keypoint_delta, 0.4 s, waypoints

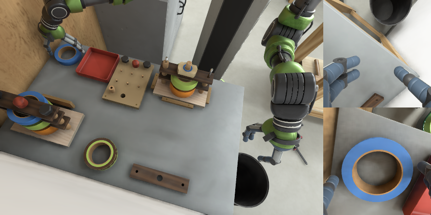R -400 666 582, 5 100 -1, 99 -5 11, 126, tips 0 -70 146, 12 69 147, -12 79 144. L 334 561 128, -5 99 -11, 32 -8 -94, 52, tips 0 35 145, 12 -34 146, -12 -34 147. Base. Camera 1521, 5 91 42, 100 -6 0

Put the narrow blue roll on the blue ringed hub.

R511498500491491491478509518t500498499i500501500m500488504 L499500500502499495499500504t500499500m500500500 B500500500
